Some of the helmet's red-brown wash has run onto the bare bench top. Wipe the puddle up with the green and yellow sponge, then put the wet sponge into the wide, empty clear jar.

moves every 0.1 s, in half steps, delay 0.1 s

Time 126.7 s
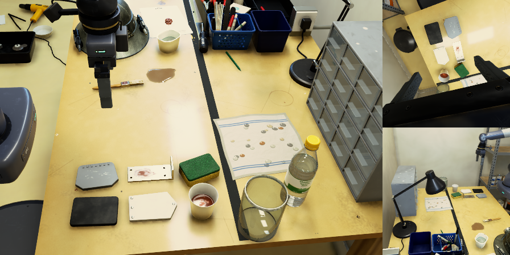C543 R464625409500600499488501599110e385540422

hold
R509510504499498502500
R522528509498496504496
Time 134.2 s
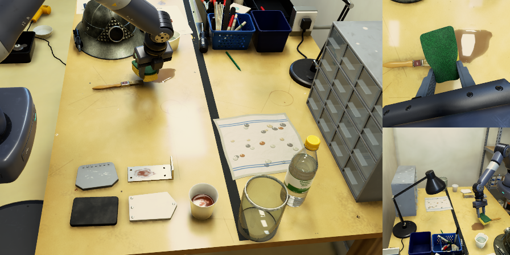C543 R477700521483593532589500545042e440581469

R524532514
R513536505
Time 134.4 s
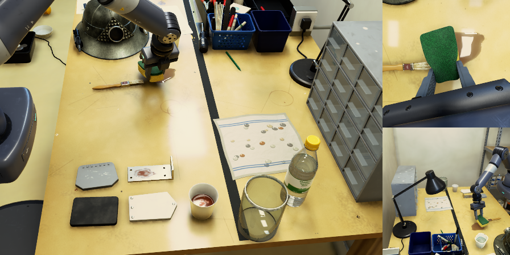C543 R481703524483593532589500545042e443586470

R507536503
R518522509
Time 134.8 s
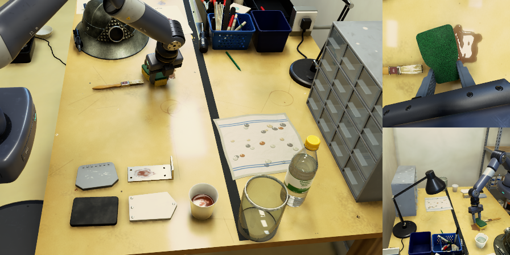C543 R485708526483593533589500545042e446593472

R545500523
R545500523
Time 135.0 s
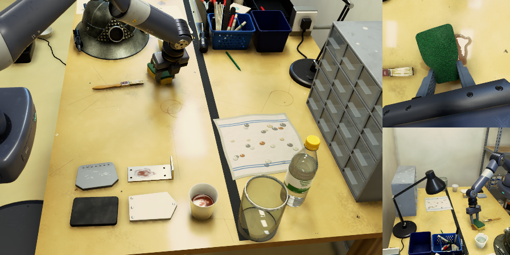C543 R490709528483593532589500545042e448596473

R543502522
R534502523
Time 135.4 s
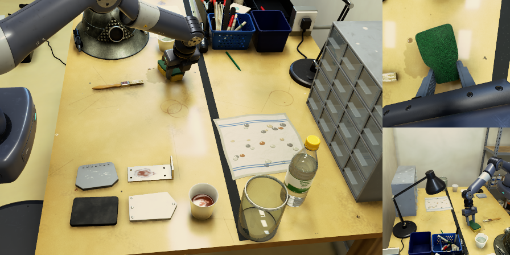C543 R498709533483593532589501545042e451605474

R469500502
R454500490
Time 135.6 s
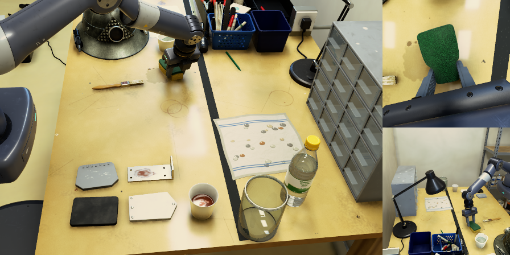C543 R497709534484593533589500545042e450606475

R450500480
R450500473
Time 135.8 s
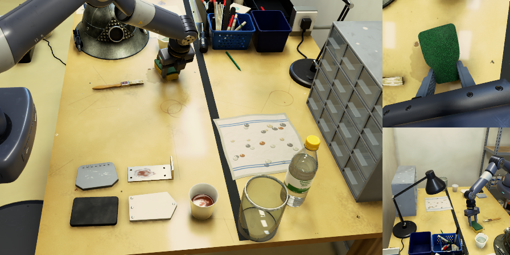C543 R492709533484593533589500545042e449602475

R451500471
R461500464
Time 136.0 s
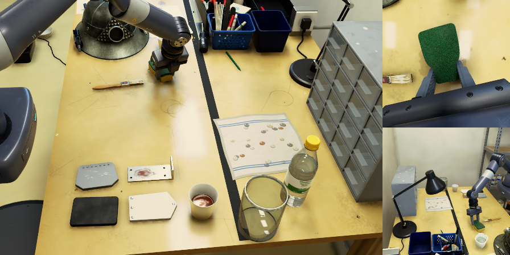C543 R487709531484593533589499545042e447597474

R471496460
R482476471
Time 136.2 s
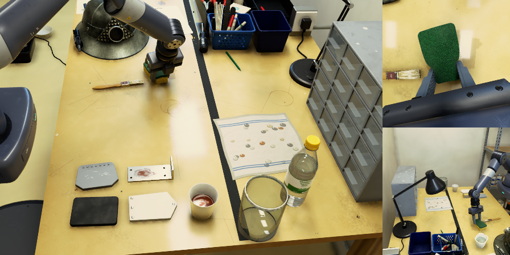C543 R484709527484593533589499545042e446594473

R487454484
R483448484
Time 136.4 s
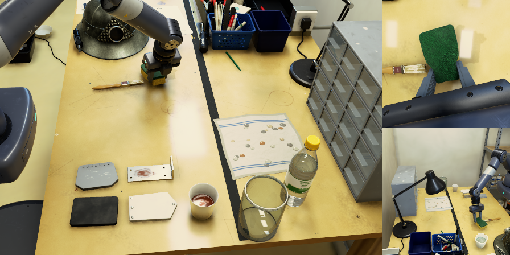C543 R482706525484593533589500545042e445590472

R472458473
R456470458
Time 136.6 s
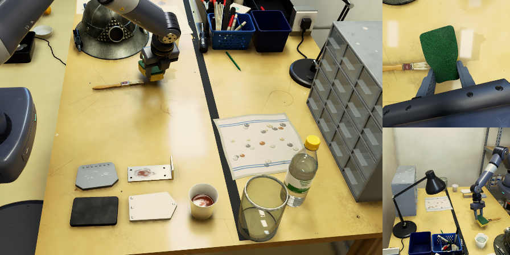C543 R480700523484593533589500545042e443585470

R446478448
R452484454
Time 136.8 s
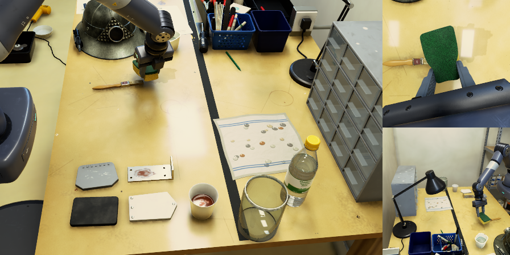C543 R475698518484593533589500545042e440580468

R464488466
R482494482
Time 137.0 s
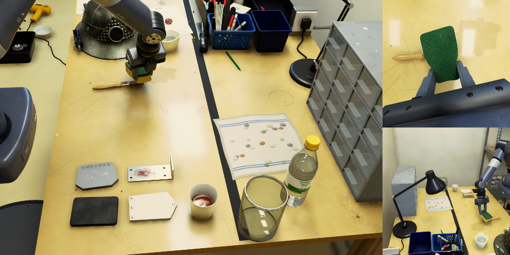C543 R470696514484593533589500545042e438575465

R494498493
hold
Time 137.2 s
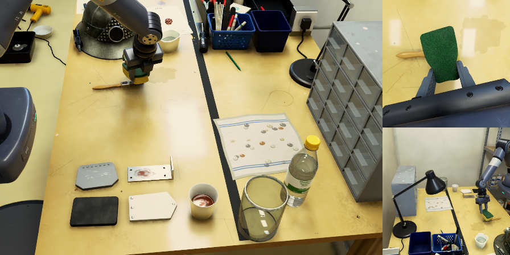C543 R469696512484593533589500545042e437573464

hold
R511490479494500498500
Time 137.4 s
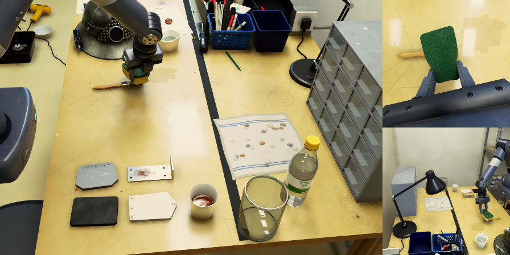C543 R469696512484593533589500545042e437573464

R527482455489500495500
R541474432484500491500
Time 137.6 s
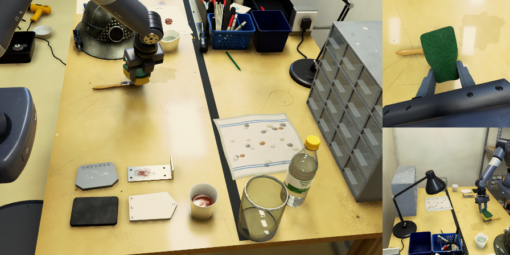C543 R471695509485594530589500545042e437573463

R551470417479500489500
R557466409477500488500
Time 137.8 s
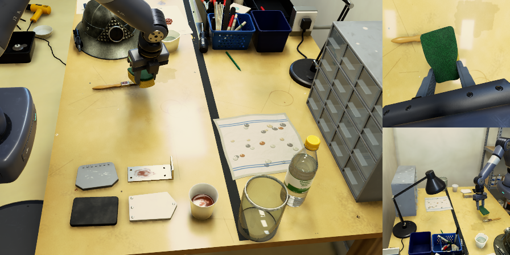C543 R476692501488596524589500545042e437571460

R557464407475500488500
R558464405475500488500
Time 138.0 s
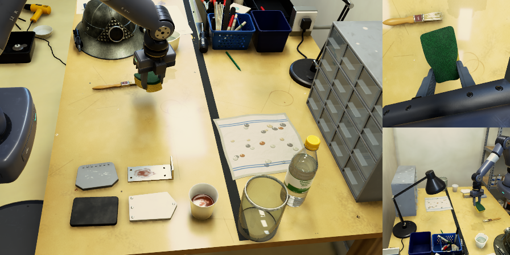C543 R482688491492599515589500545042e437568456

R557464407476500486500
R557464407476500486500
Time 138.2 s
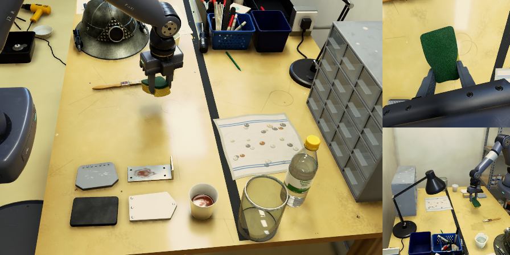C543 R488685481497600506589500545042e436566452

R557464407473500487500
R560464406473500487500
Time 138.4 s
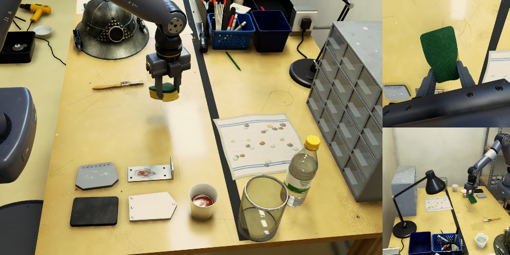C543 R495681471502600497589500545042e436565449

R559464408475500488500
R557462407475500488500
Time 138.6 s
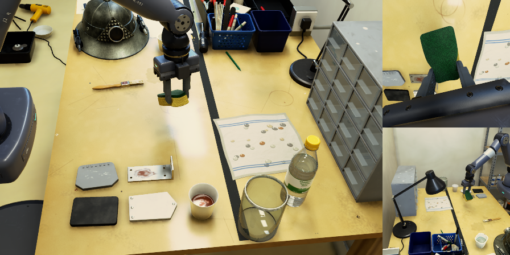C543 R501677461506599487589500545042e437564446

R557460407473500487500
R557460407474500485500
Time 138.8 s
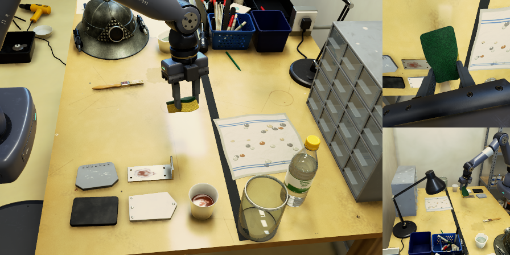C543 R507673451511597478590501545042e437564444

R557462407476500486500
R557462409475500488500
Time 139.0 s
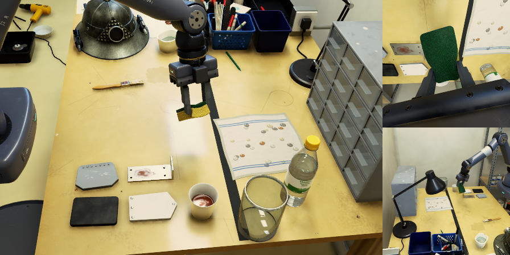C543 R514669441516594468590500544042e438564441

R557462409475500488500
R557464409475500488500
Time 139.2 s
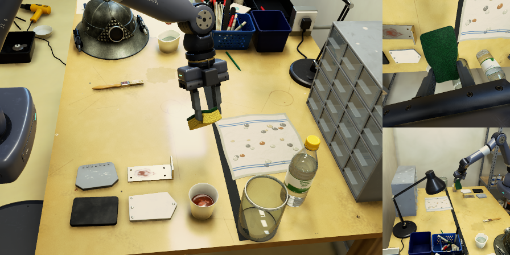C543 R520665431520589460590500544042e440565439

R557466407473500487500
R558470405474498485500
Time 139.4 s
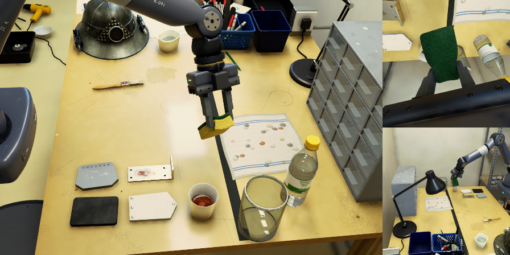C543 R527661421523584452590501544042e442566436

R558474405476498486500
R561480404473500487500
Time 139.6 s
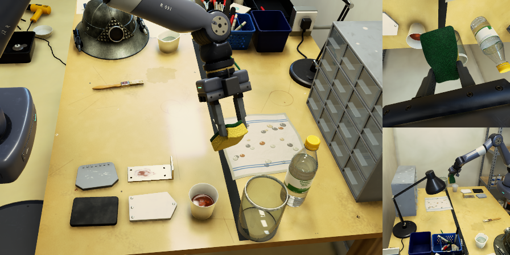C543 R533658410528578444589500545042e444568434

R560486406473500487500
R560492406474500485500
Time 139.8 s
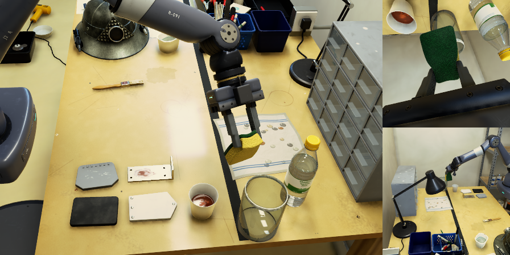C543 R540656400531570436590501544042e447571431

R555494412476500486500
R544498429480498490500
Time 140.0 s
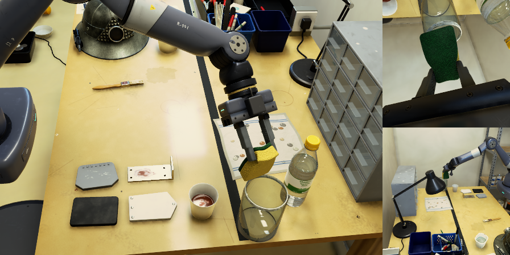C543 R546655390534562430590500544042e451575428

R528500453486498492500
R514500477
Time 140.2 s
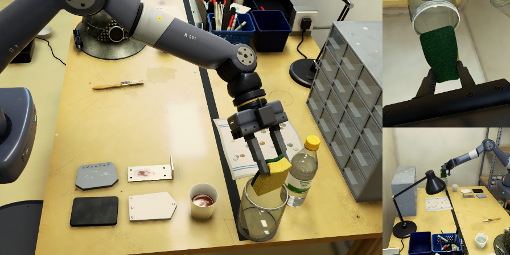C543 R550655382536557426590500545042e455580425

hold
hold
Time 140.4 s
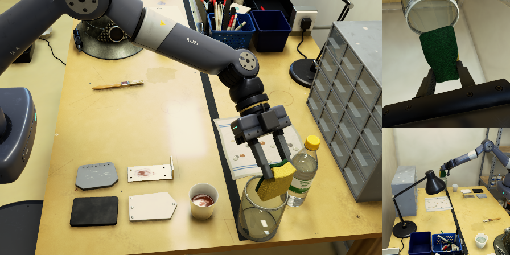C543 R552655381537555425589500545042e456582424

R497498501
R498498499
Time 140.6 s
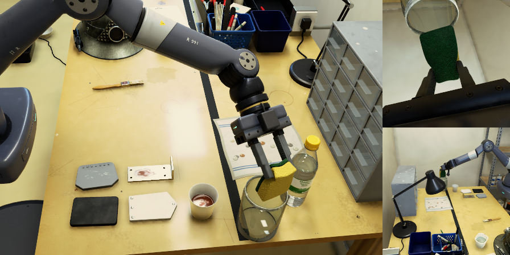C543 R552655381537555425589500545042e456582424

hold
R497508501
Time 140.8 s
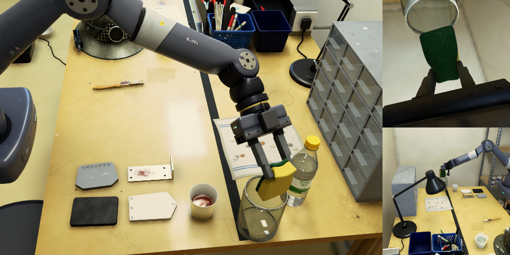C543 R552655381537555425589500545042e456581424

R497522503
R496536505498500499500
